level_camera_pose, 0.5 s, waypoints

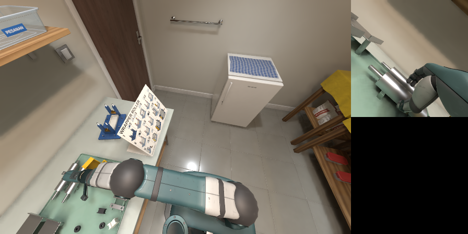R -575 747 121, -46 88 8, -87 -47 15, 50, tips 15 14 125, 21 79 126, 4 79 125. Base. Camera 803, 0 80 60, 100 0 0
R356687280454588508413453515050t500500500i500500500m500500500 B500500500

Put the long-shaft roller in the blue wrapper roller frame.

R356691280454588508413453515050
